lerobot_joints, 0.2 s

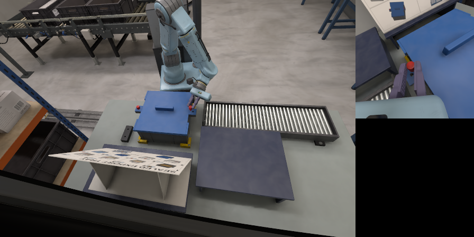R joints -7 25 34 134 -124 87 -55, 489 98 177, 73 -54 -43, -58 -81 3, 16. Torso joints 445. Base. Camera 1034 102 813, -59 -8 -80, 2 99 -12
{"j1.pos": -6.9, "j2.pos": 25.1, "j3.pos": 33.7, "j4.pos": 134.4, "j5.pos": -123.6, "j6.pos": 86.9, "j7.pos": -55.4, "grip.pos": 22, "t1.pos": 445.1, "forward.pos": 0.0, "left.pos": 0.0, "turn_left.pos": 0.0}

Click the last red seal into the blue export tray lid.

{"j1.pos": -7.8, "j2.pos": 25.6, "j3.pos": 33.4, "j4.pos": 134.3, "j5.pos": -124.2, "j6.pos": 87.9, "j7.pos": -55.2, "grip.pos": 0, "t1.pos": 445.1, "forward.pos": 0.0, "left.pos": -0.2, "turn_left.pos": 0.0}
